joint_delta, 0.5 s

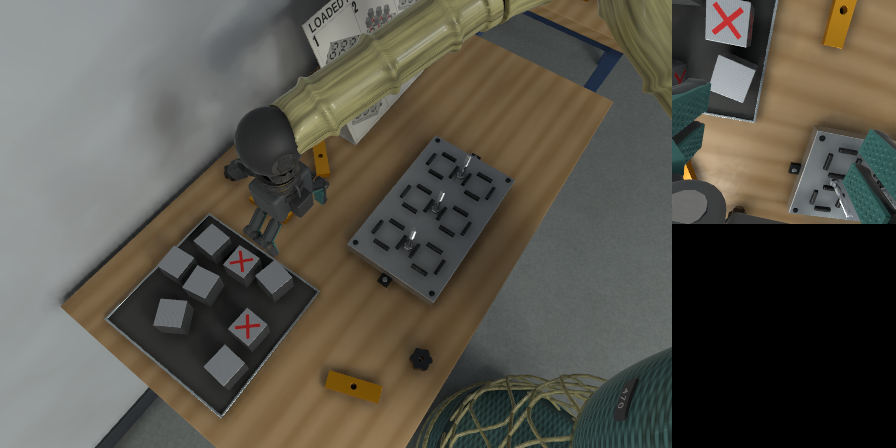R joints 116 21 63 95 -68 -76 71, 752 7 161, -2 -7 -100, -11 -99 7, 112. Torso joints 623. Base. Camera 497 288 855, 24 -40 -88, -84 -55 2

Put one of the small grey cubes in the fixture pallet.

R413488581480429478587500 T501 B500500500
